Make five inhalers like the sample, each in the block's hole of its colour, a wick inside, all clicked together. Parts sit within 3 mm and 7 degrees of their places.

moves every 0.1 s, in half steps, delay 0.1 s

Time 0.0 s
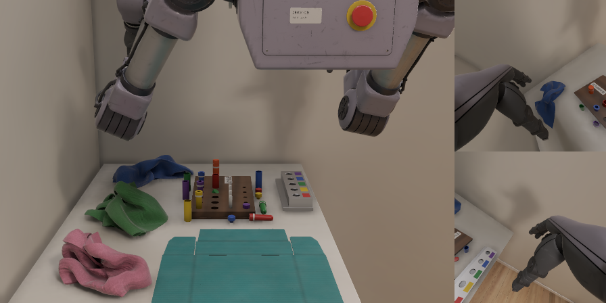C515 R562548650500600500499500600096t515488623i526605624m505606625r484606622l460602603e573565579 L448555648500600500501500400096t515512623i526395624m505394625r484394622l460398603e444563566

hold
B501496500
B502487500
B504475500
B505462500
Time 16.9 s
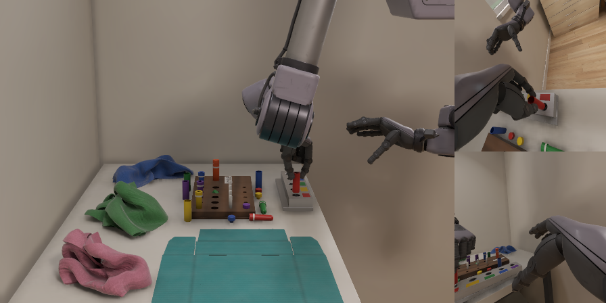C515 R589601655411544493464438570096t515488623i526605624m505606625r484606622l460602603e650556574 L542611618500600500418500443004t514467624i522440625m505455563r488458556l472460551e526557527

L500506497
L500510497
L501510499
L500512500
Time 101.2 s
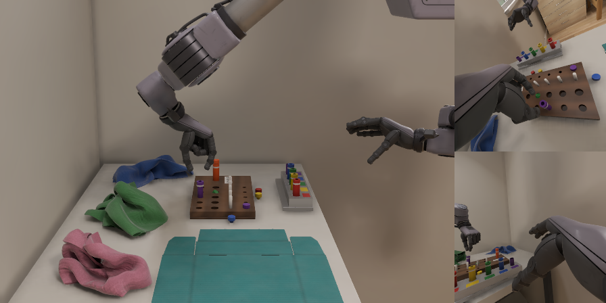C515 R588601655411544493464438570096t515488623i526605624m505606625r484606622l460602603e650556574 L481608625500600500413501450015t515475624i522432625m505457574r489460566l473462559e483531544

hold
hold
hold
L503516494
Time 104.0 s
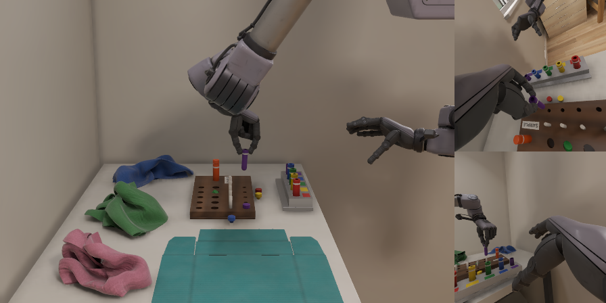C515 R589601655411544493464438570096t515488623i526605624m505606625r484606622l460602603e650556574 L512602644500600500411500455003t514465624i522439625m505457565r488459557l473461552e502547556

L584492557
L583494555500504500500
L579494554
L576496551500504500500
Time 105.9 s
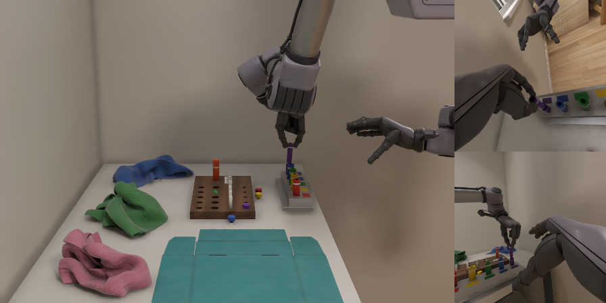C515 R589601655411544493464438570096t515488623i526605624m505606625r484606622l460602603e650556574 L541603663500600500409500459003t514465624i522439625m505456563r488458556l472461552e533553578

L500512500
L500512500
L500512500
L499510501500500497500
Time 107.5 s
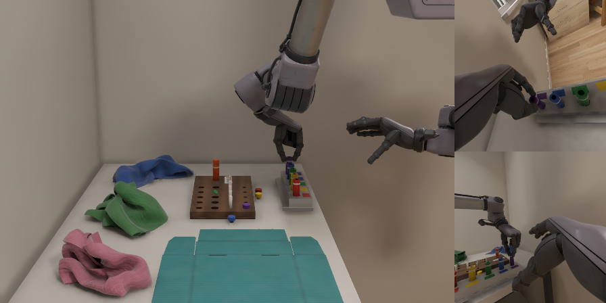C515 R589601655411544493464438570096t515488623i526605624m505606625r484606622l460602603e650556574 L541613663503600500409503459004t514466624i522438626m505456563r488458556l472461552e533552579

L500506500t500501500i500499500
Lt500501500
Lt500505500i500495500m500500501
Lt500507500m500501505r500501505l500501504
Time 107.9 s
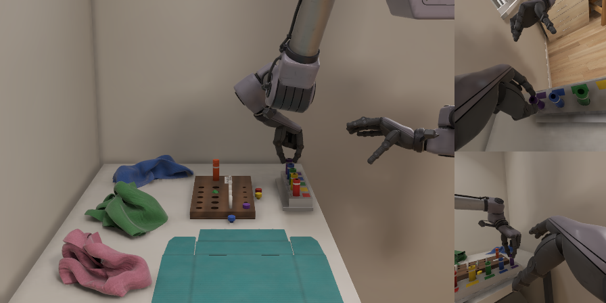C515 R589601655411544493464438570096t515488623i526605624m505606625r484606622l460602603e650556574 L541614663503600500409503459007t514468624i522436626m505456563r488458556l472461552e533552579

Lm500500506
L500498500t501503500i500499500m500500506r500501505l500501505
L500476500i500501500m500500506r500501505l500501504
L500444500i500501500r500501504l500501503
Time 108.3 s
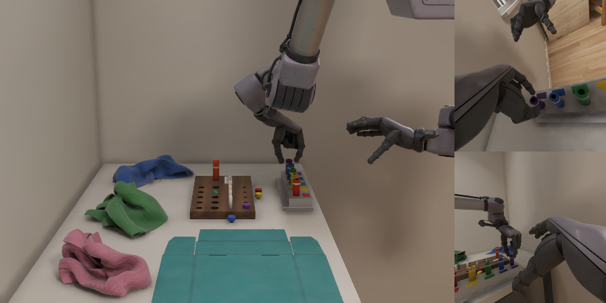C515 R589601655411544493464438570096t515488623i526605624m505606625r484606622l460602603e650556574 L541613663503600500409503459015t515474624i522432626m505456570r489459562l473462557e533552579

L499444499t500501500m500500503
L500470497499500499500r500500501l500500501
Lr500500501
hold
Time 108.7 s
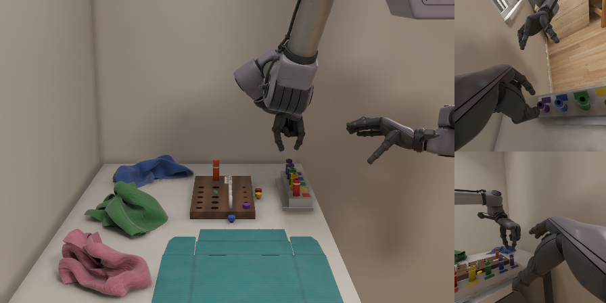C515 R589601655411544493464438570096t515488623i526605624m505606625r484606622l460602603e650556574 L541605663503600500409503459015t515475624i522433626m505456574r489460565l473462559e532553578

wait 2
Li500499500
Lt500506502i501492502m500500507
Lt500518502i502480502m500496525
Lt500529500i503473500m500471544
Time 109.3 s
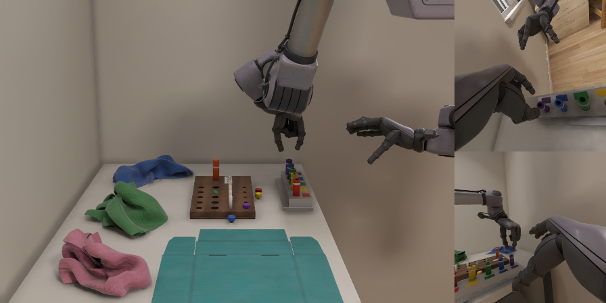C515 R589601655411544493464438570096t515488623i526605624m505606625r484606622l460602603e650556574 L541605663504600500409503459018t515476625i523430626m505457576r489460566l473462559e532552578

Lt500529497i502475498m500447540
Lt500520497i502482497m500446522
Lm500468505
Lm500485500
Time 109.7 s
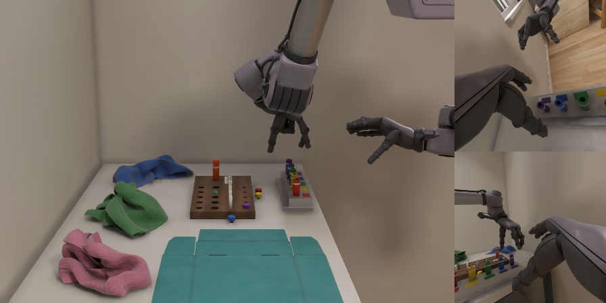C515 R589601655411544493464438570096t515488623i526605624m505606625r484606622l460602603e650556574 L541605663504600500409503459096t515510623i526396625m505402626r489460566l473462559e532552578

hold
hold
hold
L487498493t500492502i500503501m500504500
L474496483t500488502i499507501m500507500
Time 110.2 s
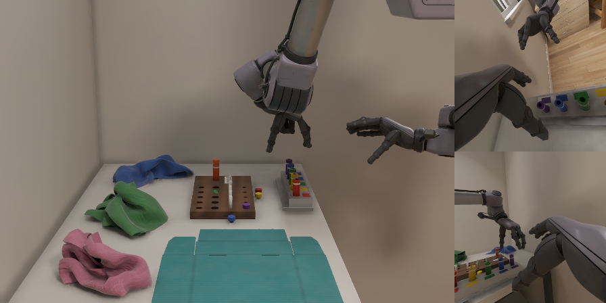C515 R589601655411544493464438570096t515488623i526605624m505606625r484606622l460602603e650556574 L541605663504600500409503459096t515512623i526395625m505394625r489460566l473462559e532552578

L460496472t500487501i499510501m500510500
L454498467501500501500t500489500i499510500m500510500
L450500462500498503500t500491499i499509499m500511500
L450502462t500491500i499509500m500511500
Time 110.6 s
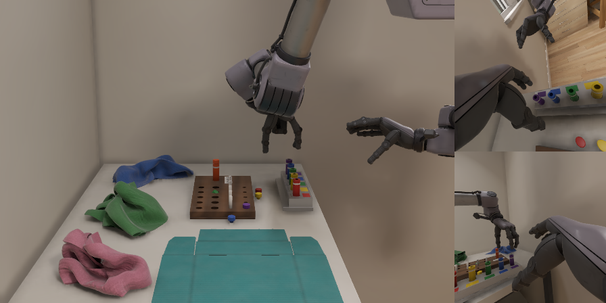C515 R589601655411544493464438570096t515488623i526605624m505606625r484606622l460602603e650556574 L535604659503600500409503459080t515499625i525405626m505403625r489460566l473462559e525553573

L449502464t500490500i499510500m500511500
L449500464t500489500i499510500m500510500
L447500463499500501500t500490500i499511500m500510500
L451502464t500491500i499510500m500511500
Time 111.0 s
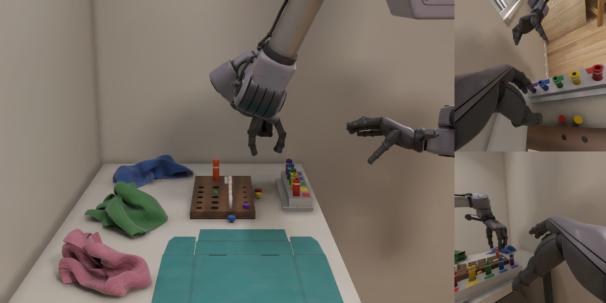C515 R589601655411544493464438570096t515488623i526605624m505606625r484606622l460602603e650556574 L523604651502600500409502458051t515485625i524419626m505418625r489460566l473462559e515552565

L451504464500498500500t500491500i499511500m500511500
L450504462500498500500t500491500i499506500m500511500
L449502464t500497500i499506500m500505500
L449502464500500503500i500502500m500501500
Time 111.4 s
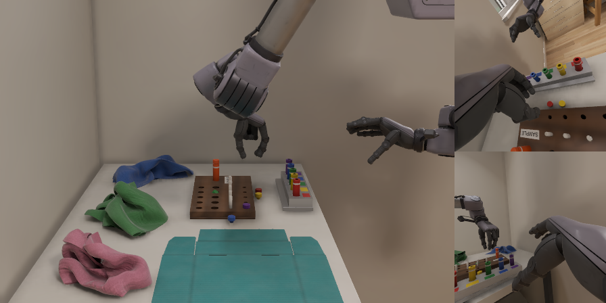C515 R589601655411544493464438570096t515488623i526605624m505606625r484606622l460602603e650556574 L513605643502600500410501457027t515474625i522432626m505432625r489460566l473462559e505548557

L450504465t500496499i500505499m500502499r500500499
L454504467t500499500i500502500m500502500r500500501
L464506474500498500500t500498500i500502500m500501500r500500501
L473506479t500494498i500503499m500503499r500500499l500500499
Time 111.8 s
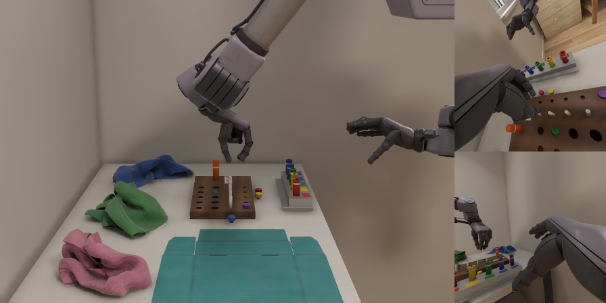C515 R589601655411544493464438570096t515488623i526605624m505606625r484606622l460602603e650556574 L503605636500600500410500457020t515471624i522436625m505435625r489460566l473462559e496543551

L486510489t500499500i500499500m500501500r500500499l500500501
L496512496m500499500l500500501
L501508501t500503501r500500501
L500504500m500499500
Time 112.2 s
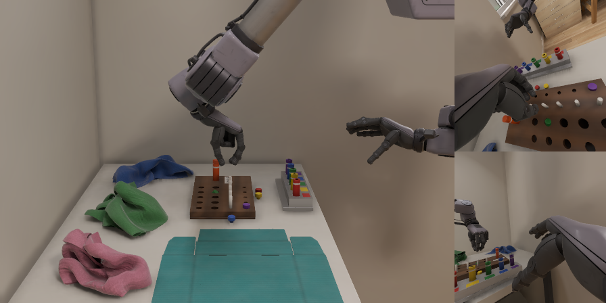C515 R588601655411544493464438570096t515488623i526605624m505606625r484606622l460602603e650556574 L499607633500600500410500456017t515469624i522437625m505437625r489460565l473462560e494542549

hold
hold
L504514499
L506530497
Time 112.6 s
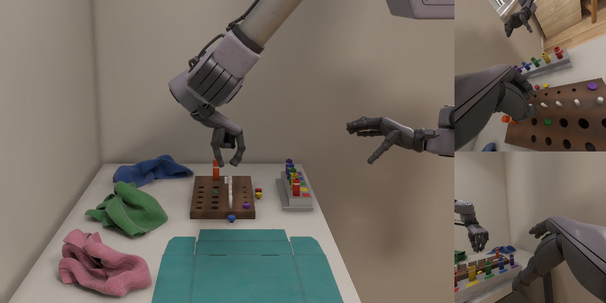C515 R589601655411544493464438570096t515488623i526605624m505606625r484606622l460602603e650556574 L499608633500600500410500456020t515470624i522435625m505435625r489460566l473462560e494542549

L507538496
L504536496
L501534496
L501532499t500498500i500502500m500501500
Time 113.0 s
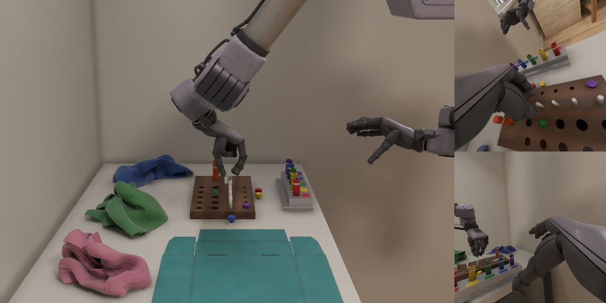C515 R589601655411544493464438570096t515488623i526605624m505606625r484606622l460602603e650556574 L500614632500600500410500456020t515470624i522435625m505435625r489460566l473462560e498545550

L501522501t500495500i499505500m500504500
L499512501i499506500m500504500
L499508499t500495500i499506500m500504500
Lt500496500i499506500m500504500
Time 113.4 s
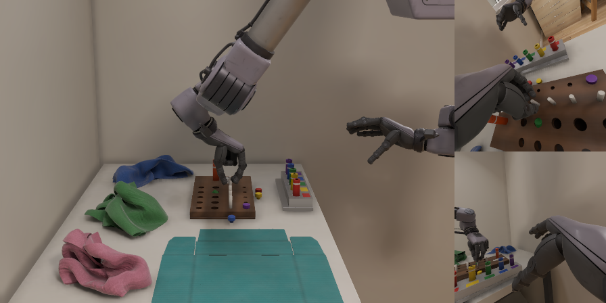C515 R589601655411544493464438570096t515488623i526605624m505606625r484606622l460602603e650556574 L500619632500600500410500456012t515467624i522440626m505439625r489460566l473462560e500546552

L500504500t500496500i499506500m500504500
Lt500496500i499506499m500505500
Lt500496500m500505500
Lt500499500i500502500m500500499
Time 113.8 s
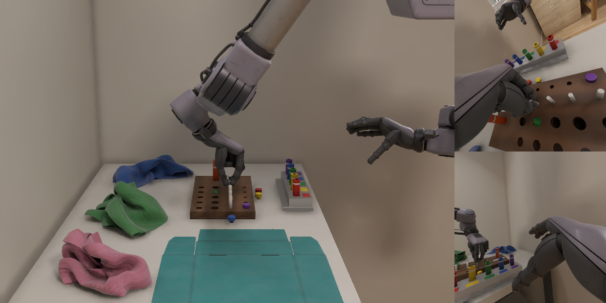C515 R589601655411544493464438570096t515488623i526605624m505606625r484606622l460602603e650556574 L500620632500600500410500456002t515462625i521447626m505443625r489460566l473462560e501546552

Lt500495498i500502499m500501499r500500499l500500499
Lt501491496i500504498m500503498r500500497l500500497
L500498500t501492497
L501482499m500505498r500500497l500500497
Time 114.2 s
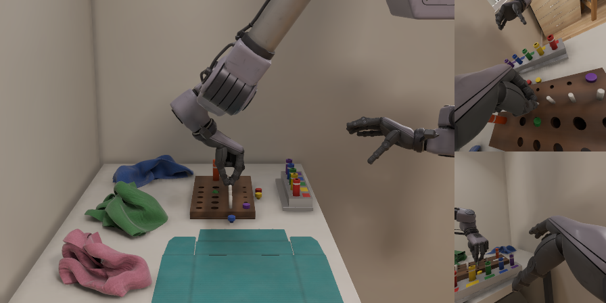C515 R589601655411544493464438570096t515488623i526605624m505606625r484606622l460602603e650556574 L500620632500600500410500456000t515460624i521450625m505443625r489460565l473462559e501546552

L506466497t500495499r500500497l500500498
L528458488500504500500r500500497l500500498
L556460479500508500500i500502500r500500497l500500498
L579464471500510500500
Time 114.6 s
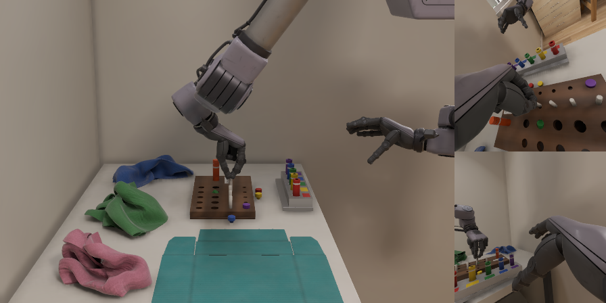C515 R588601655411544493464438570096t515488623i526605624m505606625r484606622l460602603e650556574 L502614631500600500410500457000t515459624i521451624m505444625r489460561l473462556e498545549

L589464466499510499500r500499497l500499498
L593462465499510499500
L594462463500512500500
L594466463500512500500t500493498i500503499m500506498r500499498l500499498
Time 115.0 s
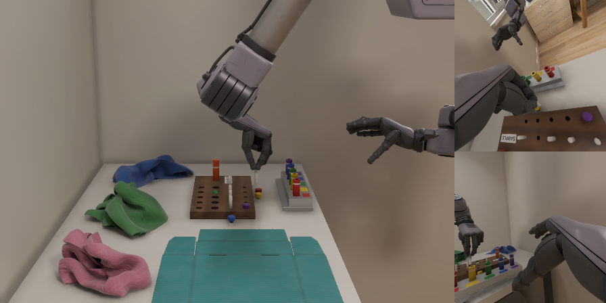C515 R588601655411544493464438570096t515488623i526605624m505606625r484606622l460602603e650556574 L519607625500600500407500464000t515460624i521451625m505444625r488459558l473462553e502548539

L591468466499512499500
L575476472499508499500
L555486481499506499500
L528500488499504499500
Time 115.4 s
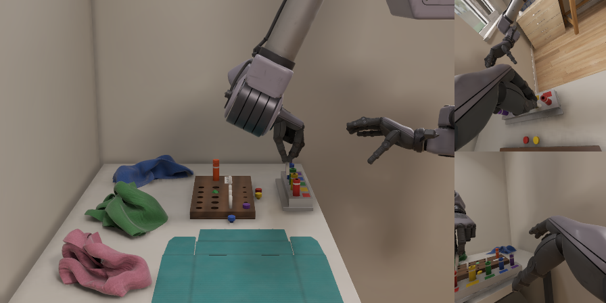C515 R589601655411544493464438569096t515488623i526605624m505606625r484606622l460602603e650556574 L538600618500600500404500471000t515459624i521452624m505444626r488458556l472461551e513554534

L511510497
L500510500
Lt501496499i500501500m500505498r500499501l500499500
L500500500t501497499i500500499r500500502l500500501
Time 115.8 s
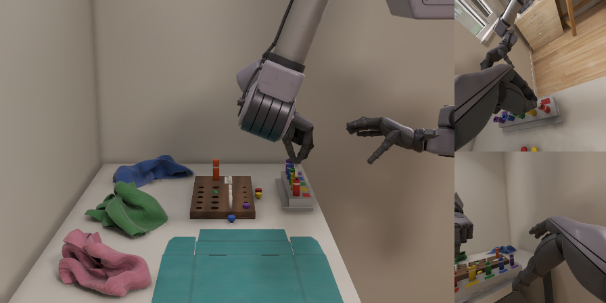C515 R589601655411544493464438570096t515488623i526605624m505606625r484606622l460602603e650556574 L541601616500600499404500473000t515459624i521452624m505444626r488458556l472461551e518556533

Lt501498499i500500499m500504498r500501503l500500502
Lt500496499l500501502
L501502501t500495498i500501500
L500506503
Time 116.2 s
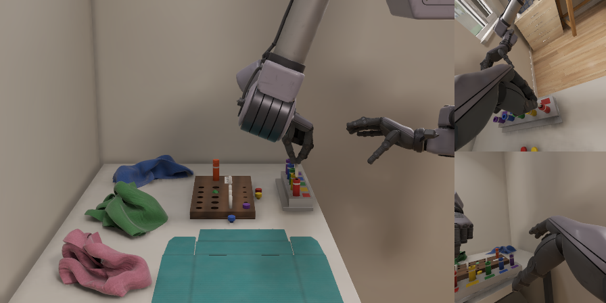C515 R589601655411544493464438570096t515488623i526605624m505606625r484606622l460602603e650556574 L541601616500600499404500473000t516460624i521451624m505444626r488459559l472461553e518556533

L500508503m500505497
L500510500r500499499
L500512500l500500499
L500514500t500494499
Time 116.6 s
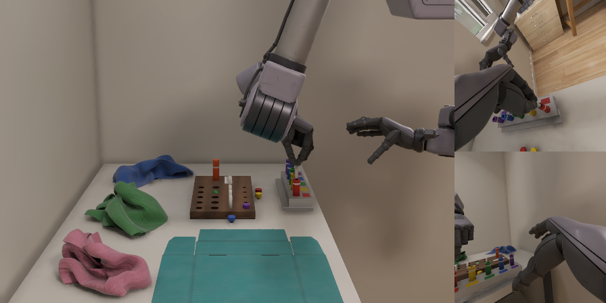C515 R589601655411544493464438570096t515488623i526605624m505606625r484606622l460602603e650556574 L541602617500600499404500473000t516460624i521451624m505445625r488458559l473461553e519556533

L500512500501500501500t500494498l500499499
L501512499504500501500
L503512497504500501500
L501512496503500503500
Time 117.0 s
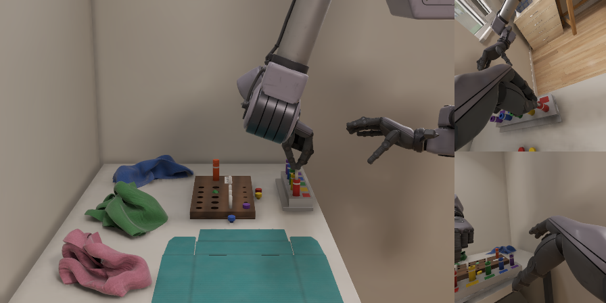C515 R589601655411544493464438570096t515488623i526605624m505606625r484606622l460602603e650556574 L542605617500600501404500473000t516460624i521451624m505444625r488458558l472460552e520557533

L501512499503500503500
L501512499503500503500
L501512499503500503500
L501510499504500501500t500497499m500503499
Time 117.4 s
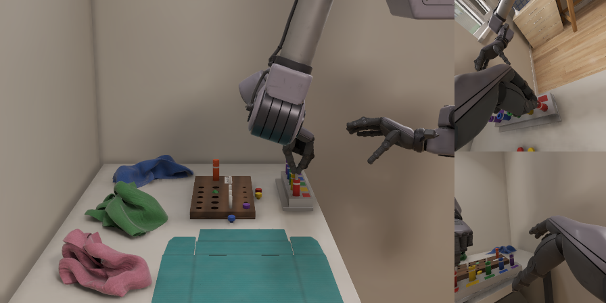C515 R589601655411544493464438570096t515488623i526605624m505606625r484606622l460602603e650556574 L542608616498600503404499473000t516460624i521451624m505444625r488458558l472460552e523557532

L501510499t500499500i500501500m500501500
L499508499t500501500i500499500m500499500
L500506500
L499506501t500501500i500498500m500499499
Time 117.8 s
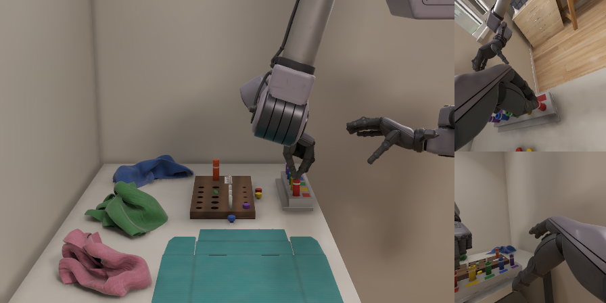C515 R589601655411544493464438570096t515488623i526605624m505606625r484606622l460602603e650556574 L542610616497600505404499473000t516461624i521451624m505443626r488458558l472460552e524557530

Lt500501500i500498500
Lt500503500i500495500m500497500
Lt500507500i501489501m500493500r500501503l500501503
Lt500508500i501488501m500493500r500501505l500501504
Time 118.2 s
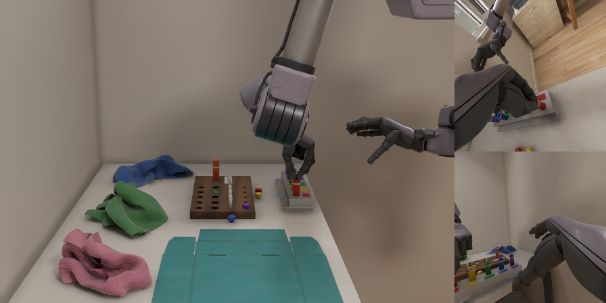C515 R589601655411544493464438570096t515488623i526605624m505606625r484606622l460602603e650556574 L542610616497600505404499473003t515463624i521449624m505441625r488458558l472460552e524558531

Li501491501m500496500r500502506l500502505
Lm500499500r500501505l500501504
L500498500
L500490500l500500502
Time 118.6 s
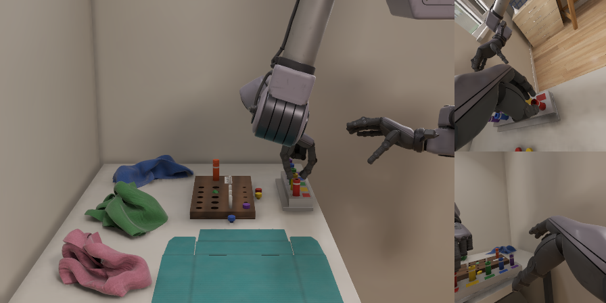C515 R589601655411544493464438570096t515488623i526605624m505606625r484606622l460602603e650556574 L542610616497600505404499473019t515470624i522436625m505435625r489460564l473462558e524558531

L492484500
L463486506
L434492511497500500500
L413496515496500499500
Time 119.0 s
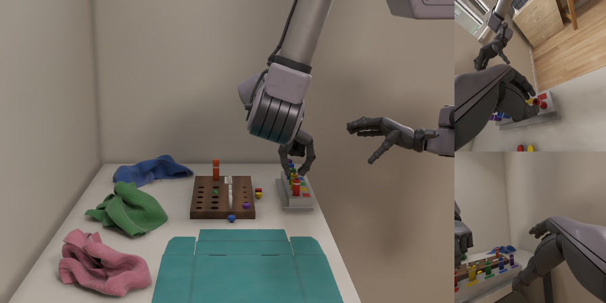C515 R589601655411544493464438570096t515488623i526605624m505606625r484606622l460602603e650556574 L539608617497600505404499473020t515471624i522436625m505435625r489460566l473462560e520556531

L407500518
L404502518497500497500
L405504517
L403504517499500499500
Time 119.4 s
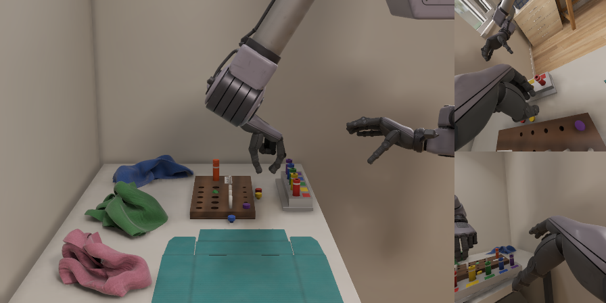C515 R589601655411544493464438570096t515488623i526605624m505606625r484606622l460602603e650556574 L521608620498600502404499473020t515471624i522436625m505435625r489460566l473462560e501547536

L407506515499500499500
L428506514499500499500
L452508509497500500500
L477512503
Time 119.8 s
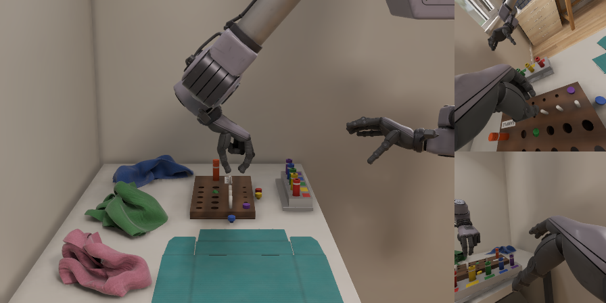C515 R588601655411544493464438570096t515488623i526605624m505606625r484606622l460602603e650556574 L502609623500600501404500473020t515471624i522436625m505435625r489460566l473462560e492541543

L493514502
hold
hold
hold
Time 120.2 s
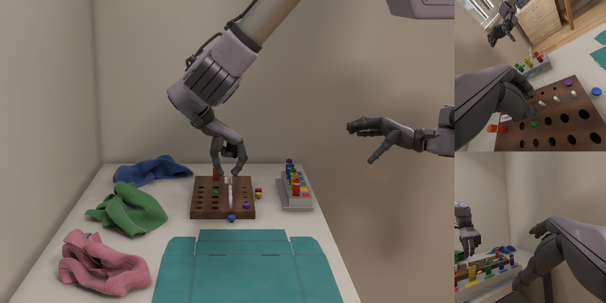C515 R589601655411544493464438570096t515488623i526605624m505606625r484606622l460602603e650556574 L499611624500600500404500473020t515471624i522436625m505435625r489460566l473462560e493541545

hold
L504516493
L507532490
L507538490
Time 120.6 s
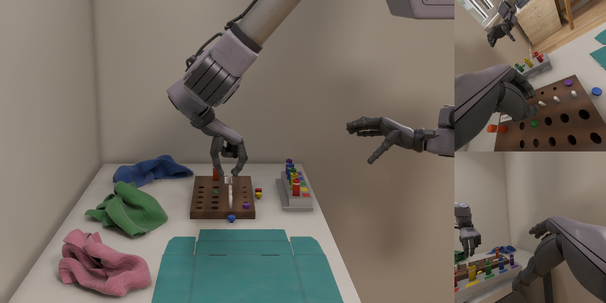C515 R588601655411544493464438570096t515488623i526605624m505606625r484606622l460602603e650556574 L499612623499600500404499473020t515471624i522436625m505435625r489460566l473462560e493541545

L503532497501500499500t500499500i500502500m500501500
L500522500t500496500i499505500m500504500
L500514500i499505500m500504500
L500508500t500496500i499506500m500504500
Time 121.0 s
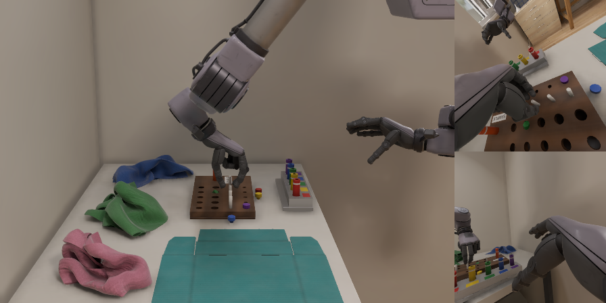C515 R589601655411544493464438570096t515488623i526605624m505606625r484606622l460602603e650556574 L500619622500600500404500473017t515469624i522438626m505437625r489460566l473462560e497544546

Lt500496500i499506500m500504500
L500502500i499506499m500504500
L500502500t500496500i499506499m500505500
Lt500496500i500504500m500505500
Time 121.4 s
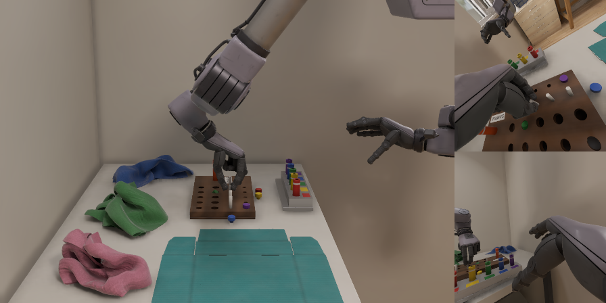C515 R588601655411544493464438570096t515488623i526605624m505606625r484606622l460602603e650556574 L500620622500600500404500473005t515464624i521446625m505442625r489460566l473462560e497545546

Lt500496500m500505500
Lt500498499i500500499m500501499
Lt500494497i500502498m500502498r500500499l500500498
Lt500492497i500503499m500503498r500500497
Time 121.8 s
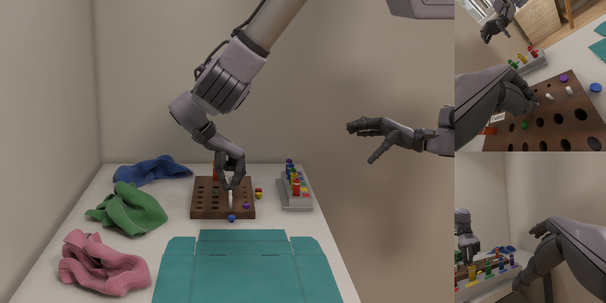C515 R589601655411544493464438570096t515488623i526605624m505606625r484606622l460602603e650556574 L500620622500600500404500473000t515463625i521449625m505445626r489460566l473462560e497545546

Ll500500497
L500490500t500494498m500504498r500500497
L500474500i500502499m500505498r500500497l500500498
L514460503m500506497l500500498
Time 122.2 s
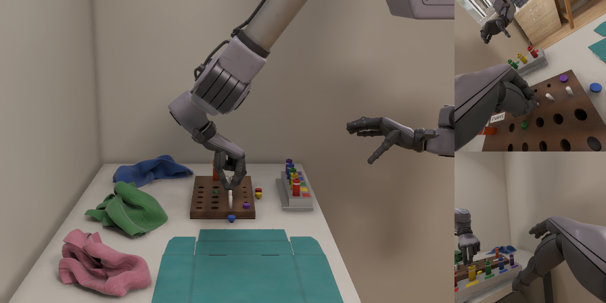C515 R589601655411544493464438570096t515488623i526605624m505606625r484606622l460602603e650556574 L500619622500600500404500473000t516460623i521450625m505444625r489460562l473462557e497545546

L541460507r500500497l500500498
L569462509
L585464510m500505498r500499497l500499498
L589464512
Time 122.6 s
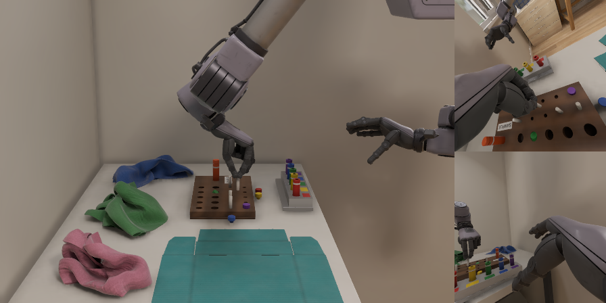C515 R588601655411544493464438570096t515488623i526605624m505606625r484606622l460602603e650556574 L508611623500600500404500473000t516460623i521451624m505445625r489460559l473462554e497544543

L592464514
L594464516r500499499l500499498
L592464514
L584470512
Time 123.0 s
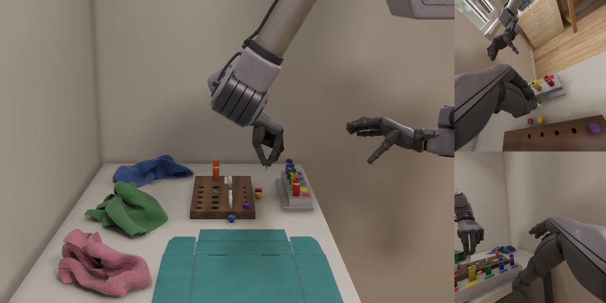C515 R589601655411544493464438570096t515488623i526605624m505606625r484606622l460602603e650556574 L526604626500600500404500473000t516460623i521451624m505445625r488458557l473461552e507551542

L565480508
L542494505
L518506504
L504512501
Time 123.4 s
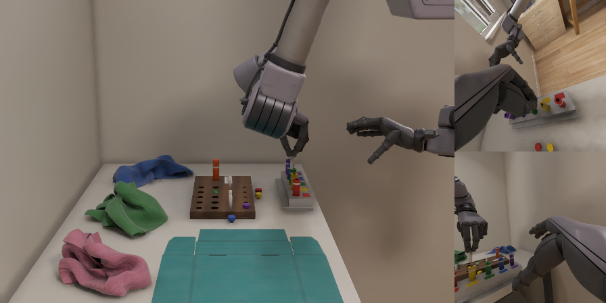C515 R589601655411544493464438570096t515488623i526605624m505606625r484606622l460602603e650556574 L540600628500600500404500473000t516460623i521451624m505445625r488458556l472460551e521557544

hold
hold
hold
L500502500i500501500m500506497r500499499l500499500
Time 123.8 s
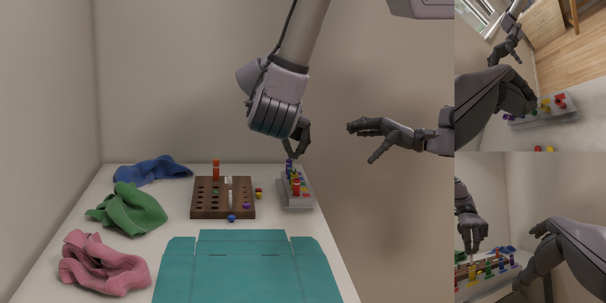C515 R589601655411544493464438570096t515488623i526605624m505606625r484606622l460602603e650556574 L541601628500600500404500473000t516460623i521451624m505445625r488458556l472460551e522558545

L503504503
L503508503
L503510503
L500512500
